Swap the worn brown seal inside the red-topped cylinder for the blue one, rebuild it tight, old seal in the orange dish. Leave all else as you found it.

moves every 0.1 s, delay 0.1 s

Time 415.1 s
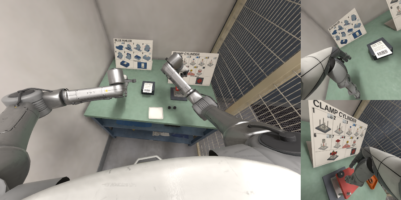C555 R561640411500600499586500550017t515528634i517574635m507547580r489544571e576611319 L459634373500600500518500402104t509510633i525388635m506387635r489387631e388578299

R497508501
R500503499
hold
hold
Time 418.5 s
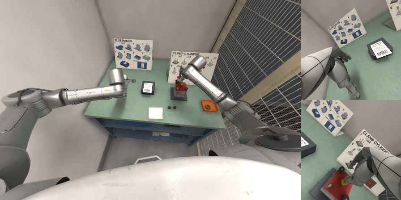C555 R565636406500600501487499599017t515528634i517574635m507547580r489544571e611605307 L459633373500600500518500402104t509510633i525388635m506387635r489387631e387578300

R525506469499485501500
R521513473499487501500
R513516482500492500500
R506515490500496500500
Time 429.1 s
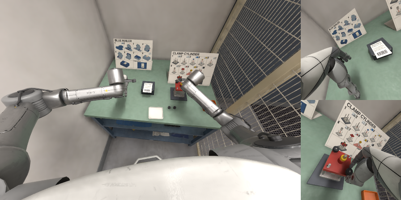C555 R576651394501600499516500599017t515528634i516574635m507547571r489544563e615614291 L459633374500600500518500402104t509510633i525388635m506387635r489387631e387578300

R499498498500452502500t501505500i500496500
R500498498500453502500
R501497499500462502500t501504500i500495500r500500501
R500497499500474502500t500500499i500499500
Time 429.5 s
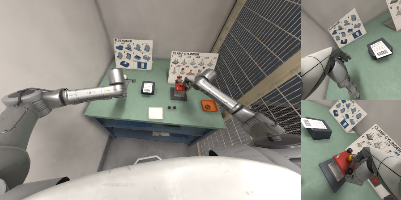C555 R576651394502600500457501590012t515531634i517571635m506547580r489544571e627602292 L459633374500600500518500402104t509510633i525388635m506387635r489387631e387578300

R499497500500494502500t501507498i501492498m500500499r500500499
R499498499500514501500t501515496i502486496m500500496r500500497
R499498499500531500500t502520494i503482494r500500497
R499498499501542500500t502520494m500500497r500500497
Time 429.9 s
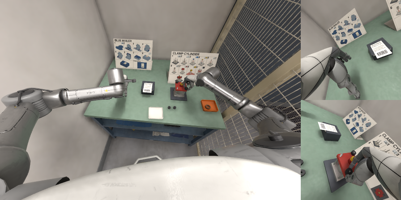C555 R576651394500600499447501585010t515532634i517569635m506547578r489544570e629598293 L458633374500600500518500402104t509510633i525388635m506387635r489387631e387578300

R498498499501547500500t502520494i502482494m500500497r500500497
R498498499501548499500t502520494m500500497r500500497
R498499499500548499500t502520494m500500497r500500497
R501499499500548498500t502519494m500500497r500501497
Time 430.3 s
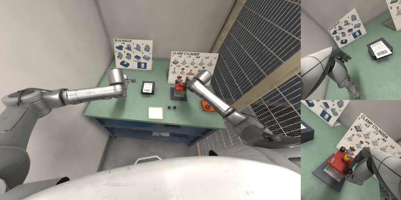C555 R576651394499600500508500600008t516533634i518568635m507547574r489544566e617613291 L458633374500600500518500402104t509510633i525388635m506387635r489387631e387578300

R502499499500548498500t502519494m500500497r500501497
R502499498500547498500t501514496i501487496e452510525
R501499498499538499500t500505499i500496499m500500501r500499501
R501499497499528499500t500501500i500501500m500500502r500499502
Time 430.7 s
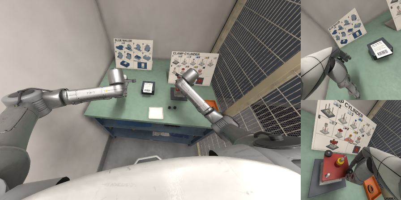C555 R576651394499600501570500571009t516533634i518568635m507547570r489545562e597622297 L459633373500600500518500402104t509510633i525388635m506387635r489387631e388578300

R500499498499515499500t500501500
hold
R499499500500500499500t500500499i500500499
Rt500498499i500502500
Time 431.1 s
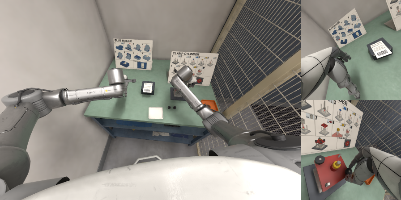C555 R576651393499600500587501550012t515531635i518571635m507547572r489544564e589622301 L459633374500600500518500402104t509510633i525388635m506387635r489387631e388578300

Ri500502500
R500498499
R500492499t500498500m500500503r500500503
R500486498t499497500i499502500m500500506r500500505
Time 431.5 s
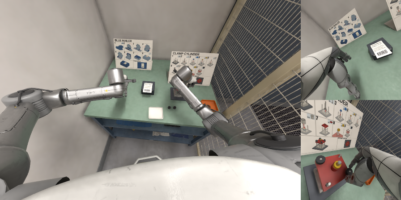C555 R576651394500600500586500551015t515529634i518573635m507547572r489544564e589622301 L459633374500600500518500402104t509510633i525388635m506387635r489387631e387578300

R498484497500499500500i499502500m500500506r500500505
R496486493500498500500i499502500m500499504r500500504
R490488486500494500500m500500502
R484490479500490500500
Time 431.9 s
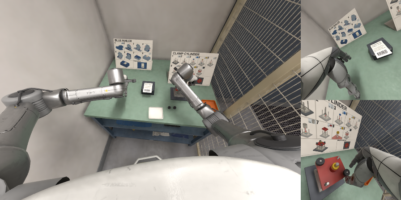C555 R575645393500600500585500552018t515526634i517575635m507547579r489544570e589622302 L459633374500600500518500402104t509510633i525388635m506387635r489387631e387578300

R481493475500486500500m500500501e509505486
R480497473499483500500m500500501
R481500474499482500500
R482503477500481500500
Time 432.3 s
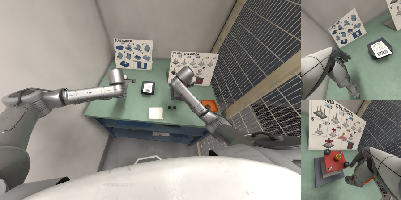C555 R568642383500600500574500567019t515526634i517576635m507547580r489544571e593624295 L459633374500600500518500402104t509510633i525388635m506387635r489387631e387578300

R484507479500481501500
R485509480499481501500
R486512481499481501500
R488514483500482501500e518499483
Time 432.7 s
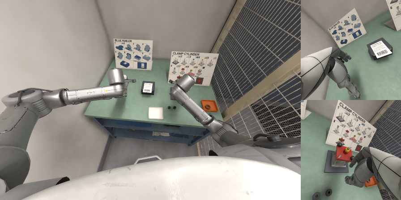C555 R561645374500600500553500585019t515526634i517576635m507547580r489544571e599627287 L459634374500600500518500402104t509510633i525388635m506387635r489387631e387578300

R489518484500482501500
R491520486500481500500
R491524488500481501500
R493527490500482501500
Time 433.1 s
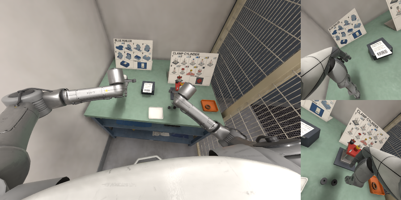C555 R557652368501600500528500596019t515526634i517576635m507547580r489544571e607626279 L459633374500600500518500402104t509510633i525388635m506387635r489387631e387578300

R495530492500483501500
R497531494500485501500
R498527496500490501500
R499519498501494501500
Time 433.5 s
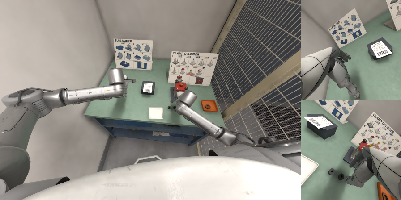C555 R554665364500600499503501600019t515526634i517576635m507547580r489544571e612625273 L459633374500600500518500402104t509510633i525388635m506387635r489387631e387578300

R500510499
hold
R500499499500500500500
hold
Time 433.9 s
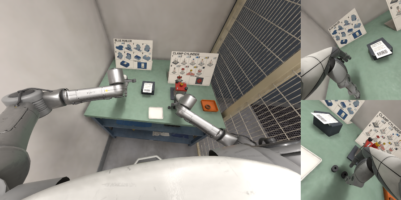C555 R554670364500600500497500600019t515526634i517576635m507547580r489544571e613625271 L459633374500600500518500402104t509510633i525388635m506387635r489387631e387578300

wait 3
R500500499
hold
hold
R500499499
hold
hold
R501504500e501499503
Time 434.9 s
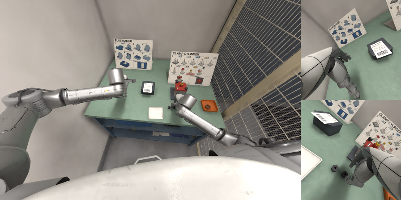C555 R554671364500600500498500600019t515526634i517576635m507547580r489544571e613625271 L459633374500600500518500402104t509510633i525388635m506387635r489387631e387578300

R501509500e500500501
R501514499e496502499
R500517499e494504498
R500516499e495504499
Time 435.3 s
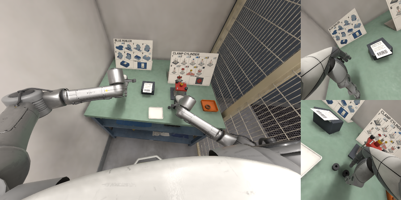C555 R555676364500600499498501600019t515526634i517576635m507547580r489544571e613625271 L459633374500600500518500402104t509510633i525388635m506387635r489387631e387578300

R499511499
R499505498
hold
R500499499
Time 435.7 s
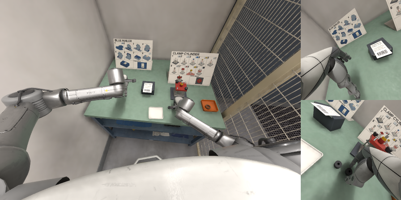C555 R555680364500600500498500600019t515526634i517576635m507547580r489544571e612626270 L459633374500600500518500402104t509510633i525388635m506387635r489387631e387578300

Ri500499500
Rt501504501i500495500
Rt501507501i500492500
Ri500493500
Rt500505499i500495499m500500499
Rt501508497i501492497m500500497r500500497
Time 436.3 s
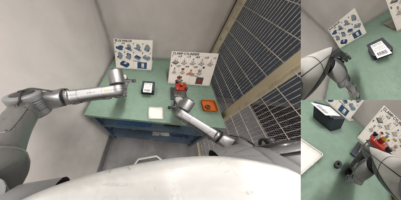C555 R555680364500600500498500600011t515531635i517570636m507547580r489544571e612626270 L459633374500600500518500402104t509510633i525388635m506387635r489387631e387578300

Rt501511497i502489497m500500496
Rt500511497i501490497r500500497
Rt501511497m500500497r500500497
Rt501511497m500500497r500500497
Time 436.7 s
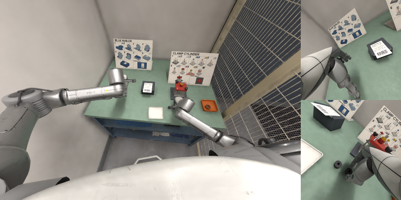C555 R555680364500600500498500600010t515532634i517569635m507547576r489544568e612626270 L459633374500600500518500402104t509510633i525388635m506387635r489387631e387578300

Rt500511497m500500497r500500497
Rt501510497m500500497r500501497
Rt501510497m500500497r500501497e484511492
Rt500510497m500500497r500501497e467522482
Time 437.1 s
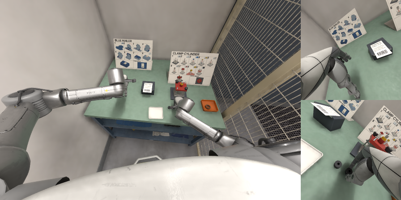C555 R555680364500600500498500600009t516532634i516569635m507547572r489544564e612626270 L459633374500600500518500402104t509510633i525388635m506387635r489387631e387578300

R499499499t500510497m500500497e458525478
Rt500510497m500501498r500501499e454523481
R500499499t500510497r499502499e452520483
Rt500510498m500501499e449518485
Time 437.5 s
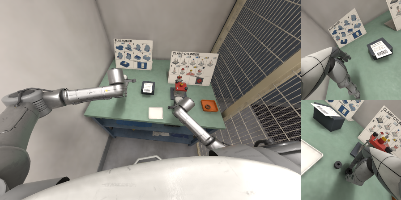C555 R554680365499600499497501600010t516532634i516569635m507547569r489545561e597635261 L459633374500600500518500402104t509510633i525388635m506387635r489387631e387578300

Rt500510498m500501499e447514488
R500499500t500510498e445511492
Rt500511497e445507495
R500500499t500511497e451504498
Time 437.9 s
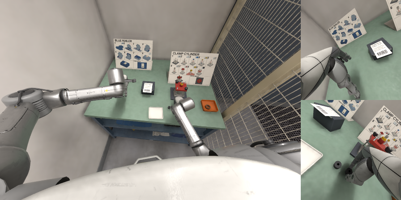C555 R555680365499600499497500600011t515532634i516568635m507549568r488547560e575642255 L459633374500600500518500402104t509510633i525388635m506387635r489387631e388578300

Rt500511497e470501500
Rt500510497
Rt500510497
R501499499t500510497
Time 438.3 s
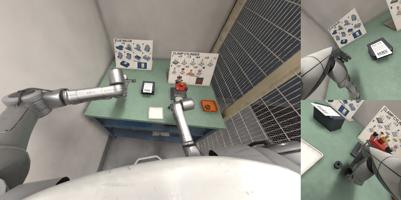C555 R555680364499600499497501600010t516532634i516569635m507549568r488547560e563643254 L459633374500600500518500402104t509510633i525388635m506387635r489387631e388578300

Rt500510497
R500495499t500510497e504500502
R500487499t500510498e514499504
R502477500500497500500t500510498e530498508
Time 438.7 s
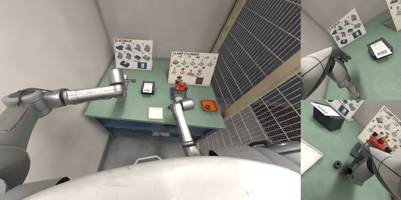C555 R555679364500600500497500600010t516532634i516569635m507549568r488547560e563643254 L459634374500600500518500402104t509510633i525388635m506387635r489387631e388578300

R504465501500493500500t500511498e550494515
R508457502500489500500t500511497e559490521
R514453503500485500500t500511497e554486525
R519454506499482501500t500511497
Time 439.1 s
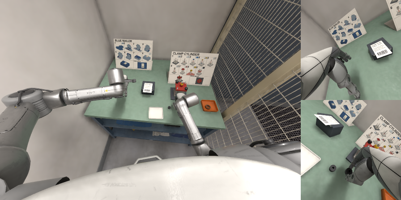C555 R556666365501600500489500599010t515532634i516569635m507549567r488547560e581640259 L459634374500600500518500402104t509510633i525388635m506387635r489387631e388578300

R523458510499481501500t499510497i502490497
R525465513499480501500t499510497
R526470517500480501500t499510497
R526476521500481501500t499511497
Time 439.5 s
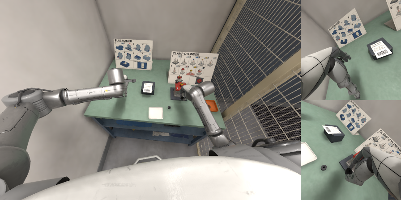C555 R565649369501600500463500593011t515532634i517568635m507549567r488547560e599633270 L459634374500600500518500402104t509510633i525388635m506387635r489387631e388578300

R526481525500481501500t499511497
R524486530500481500500t499511497
R521490535500480500500t499511497
R516495540500481501500t499511497e506472544
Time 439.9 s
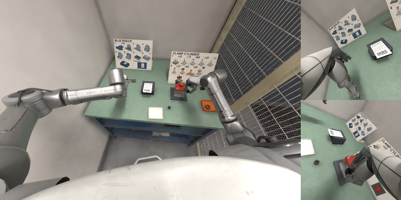C555 R576642380501600500438501579011t515532634i517568635m507549567r488547560e612621282 L459634374500600500518500402104t509510633i525388635m506387635r489387631e387578300

R511499545500481501500t499511497e495473549
R504503547501483500500t499511497
R498505545501486500500t499511497
R494506537501490500500t499511497
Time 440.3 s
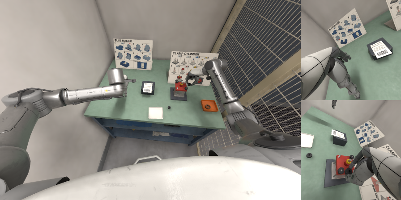C555 R580642399500600499419500558011t515532634i517568635m507549567r488547560e611609302 L458633374500600500518500402104t509510633i525388635m506387635r489387631e387578300

R493504526501495500500t499511497
R494502514501498499500t499511497
Rt499511497
Rt499511497
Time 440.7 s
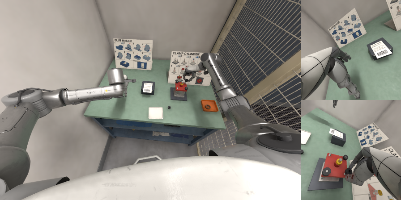C555 R578644411500600499413500550011t515532634i517568635m507549567r488547560e605602314 L459633373500600500518500402104t509510633i525388635m506387635r489387631e387578299

R499499499501500500500t499511497
R499499499501500500500t499511497
R499499499t499511497
Rt499511497
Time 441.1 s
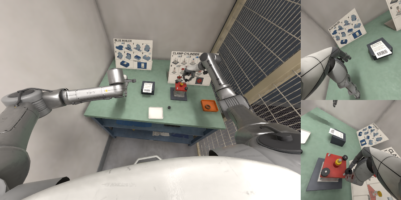C555 R578644412500600500413500550011t515532634i517568635m507549567r488547560e604602315 L459633374500600500518500402104t509510633i525388635m506387635r489387631e387578300

Rt499511497
Rt499511497
Rt499511497
Rt499511497
Rt499511497
R499498498t499511497
Rt499511497
Rt499511497
Rt499511497
Rt499512497i501489497
R499502499t500516496i502485496
R499505499t500516495
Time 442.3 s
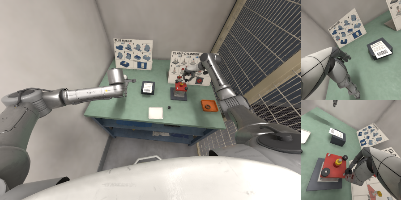C555 R578644411500600500413500550010t515532634i517568635m507549567r488547560e605602315 L459633373500600500518500402104t509510633i525388635m506387635r489387631e387578300

R499507499t500516495i503484495
R499507499t500516495i502484495
R499506498t500516495
R499506498500501500500t500516495
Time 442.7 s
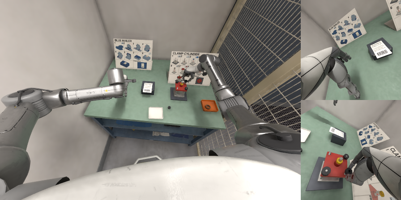C555 R578648412500600500413500550010t516533634i517568635m507549567r488547560e604603315 L459633373500600500518500402104t509510633i525388635m506387635r489387631e387578300

R499503499500511500500t500516495
R499500499500523500500t500516496
R499499498501537500500t500516496
R499499498501549499500t500516495e481533476
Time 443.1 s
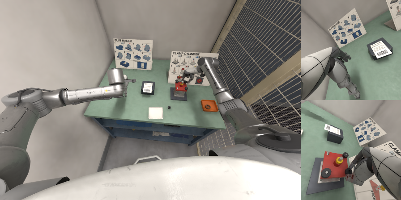C555 R578650411500600499423500563010t516532634i517568635m507549567r488547560e604606311 L459633373500600500518500402104t509510633i525388635m506387635r489387631e387578299

R498499498501556499500t500516495
R498499499501557499500t500516495
R498499499501557499500t500516495
R498499499500557499500t500516495
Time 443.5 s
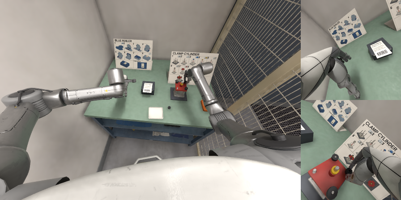C555 R578650412499600499488501599010t516532634i517568635m507549567r488547560e593620302 L459633374500600500518500402104t509510633i525388635m506387635r489387631e387578300

R498498500500557499500t500516495
R498498500500556498500t499513496i502487496
R498498499500547498500t500506499i501495499
R498498499500534498500t500501500i500501500
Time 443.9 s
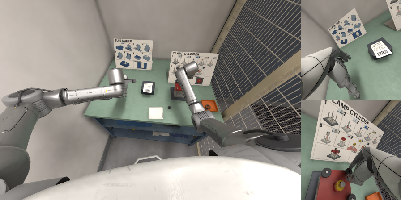C555 R578650412498600500565501576010t515531634i517568635m507549567r488547560e572622307 L459634374500600500518500402104t509510633i525388635m506387635r489387631e388578300

R499498499499509498500t500500499i500501500
R499499499499485498500t500500499i500501500
R501499498500464499500t500499500e529509485
R501499498500450500500t500498500i500502499
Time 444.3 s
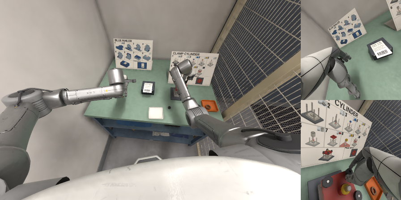C555 R578650411500600500577500563013t515530634i517570636m507549567r488547560e567621309 L459634373500600500518500402104t509510633i525388635m506387635r489387631e388578299

R501499498500444501500t500497500i500503499
R500499498500442501500i500503500
R500499498500442501500m500499505r500498505
R500498499500443501500t500501501i500501501m500498513r501496511
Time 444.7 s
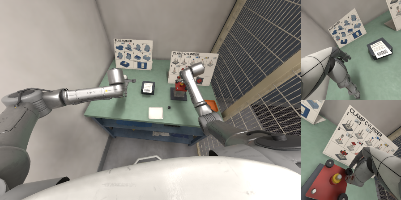C555 R577650411501600499511500599017t515528634i517573635m507549567r488547560e586623302 L459633374500600500518500402104t509510633i525388635m506387635r489387631e387578300

R500498498499443502500t501504500i500497500r501497510
R500498498499444502500t501505500i500495500
R501497499500453503500t501505500i500495500
R500496499500466503500i500495500
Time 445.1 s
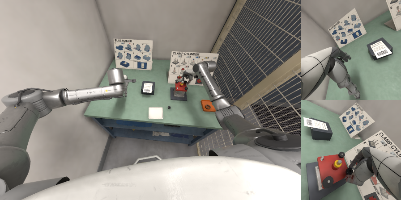C555 R577651411502600499435502576012t515531634i517571635m507547580r489543571e603610308 L459634374500600500518500402104t509510633i525388635m506387635r489387631e387578300

R499496499500491502500t500504499i500495499m499500499
R499497499500515501500t501510497i502489496m500500497r500500497
R499498498500536500500t501517494i502484494m500500496e491526480
R499498498500549500500t501516495r500500497
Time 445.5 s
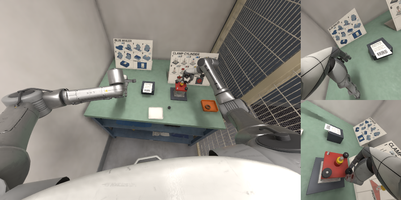C555 R578650411500600499422500563010t515532634i517569635m507547579r489543570e605606310 L459634373500600500518500402104t509510633i525388635m506387635r489387631e387578299

R499497498501556500500t501516495i502484495m500500497r500500497
R498497499501557499500t501516495i503483495m500500497r500500497e457529489
R498497499501557499500t501515496m500500497r500500497
R498497499501557498500t501516496m500500497r500501497
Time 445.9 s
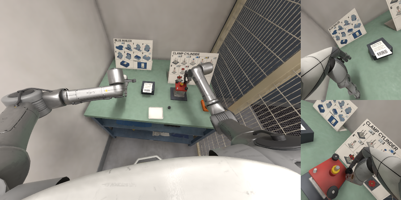C555 R578650411499600499488501599009t516533634i517569635m507547575r489543566e594620302 L459633373500600500518500402104t509510633i525388635m506387635r489387631e387578300

R499497499500557498500t501516495m500500497r500501497
R499497499500556498500t501513496i502487496
R499497499500547498500t500505499i500495499m500500501r500499501
R499497499500534498500t500501500i500501500m500500502r500499502
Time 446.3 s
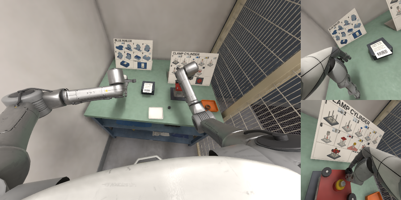C555 R578650411498600500565501576009t516532634i517569635m507547571r489544562e573623306 L459634373500600500518500402104t509510633i525388635m506387635r489387631e388578300

R499497499500509498500t500500499
R499498499499485498500t500500499i500501500e513502496
R500498498499464499500i500501500
R501499498499450500500t500498500i500502500
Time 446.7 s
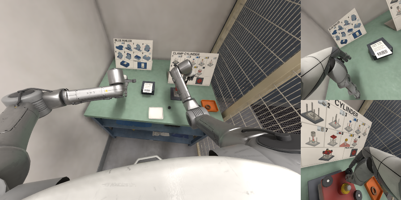C555 R578650411500600500577500564012t515531634i517571636m507547573r489543564e569621309 L459634373500600500518500402104t509510633i525388635m506387635r489387631e388578299

R501499499500444501500i500502499
R500499499500443501500
R500499499500443501500t500498500i500501500m500500503r500500503
R500499499500443502500t500500501i499501501m499500507r500500507
